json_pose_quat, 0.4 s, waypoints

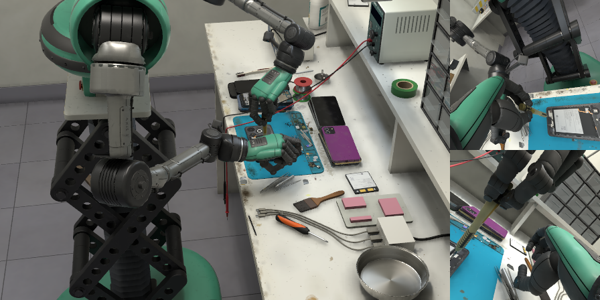R 398 -94 815, 62 1 -79, 79 2 62, 16, tips 17 25 106, 17 68 107, 6 44 74, -10 41 66, -21 39 60. L 350 6 890, 6 -4 -100, 88 47 3, 4, tips 14 -38 124, 24 -57 125, 6 -57 124, -10 -43 56, -22 -42 51. Base. Camera 75 -1509 1888, 9 81 -58, 99 -12 -1
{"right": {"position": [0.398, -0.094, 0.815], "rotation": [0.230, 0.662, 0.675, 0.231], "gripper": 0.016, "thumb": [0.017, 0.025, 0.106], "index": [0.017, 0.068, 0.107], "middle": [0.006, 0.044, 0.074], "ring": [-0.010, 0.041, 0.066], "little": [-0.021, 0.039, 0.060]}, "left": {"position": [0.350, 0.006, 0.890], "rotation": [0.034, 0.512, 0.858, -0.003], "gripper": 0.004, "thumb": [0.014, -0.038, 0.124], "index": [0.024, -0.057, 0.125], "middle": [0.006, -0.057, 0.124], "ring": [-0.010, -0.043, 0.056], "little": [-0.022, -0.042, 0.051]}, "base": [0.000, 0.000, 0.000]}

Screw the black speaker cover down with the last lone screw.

{"right": {"thumb": [0.017, 0.025, 0.107], "index": [0.017, 0.068, 0.108]}, "left": {"position": [0.351, 0.008, 0.888], "rotation": [0.030, 0.650, 0.759, -0.002], "gripper": 0.000, "thumb": [0.016, -0.053, 0.119], "index": [0.022, -0.049, 0.122], "middle": [0.006, -0.051, 0.121], "ring": [-0.010, -0.043, 0.055]}}
